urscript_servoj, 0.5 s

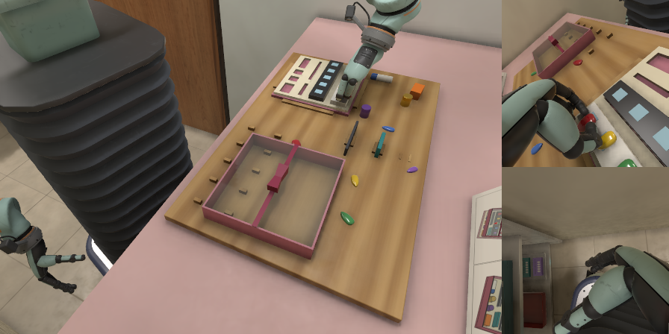R joints -27 13 -19 64 -143 1 -78, 136 -236 552, 67 57 -47, -5 -60 -80, 81, tips 13 -10 103, 18 89 104, 3 90 105. L joints 32 66 -46 74 135 -81 -53, 406 384 841, -20 3 -98, -24 97 8, 7, tips 15 -25 91, 16 -51 92, 5 -38 53. Torso joints 314. Base. Camera 661 -176 1255, -47 48 -74, 74 68 -2
servoj([-0.4776, 0.2231, -0.3390, 1.1176, -2.4918, 0.0121, -1.3680]) # right
rq_move(0) # right
set_thumb([0.013, -0.010, 0.103]) # right
set_index([0.018, 0.089, 0.104]) # right
set_middle([0.003, 0.090, 0.105]) # right
servoj([0.5661, 1.1515, -0.8058, 1.2835, 2.3560, -1.4117, -0.9239]) # left
rq_move(234) # left
set_thumb([0.015, -0.025, 0.091]) # left
set_index([0.016, -0.051, 0.092]) # left
set_middle([0.005, -0.038, 0.053]) # left
set_torso([0.314])
set_base([0.000, 0.000, 0.0000])

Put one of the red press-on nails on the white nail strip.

servoj([0.5596, 1.1614, -0.8111, 1.3225, 2.3434, -1.4105, -0.9152]) # left
rq_move(255) # left
set_thumb([0.016, -0.028, 0.089]) # left
set_index([0.016, -0.047, 0.090]) # left
set_base([0.000, 0.000, -0.0002])
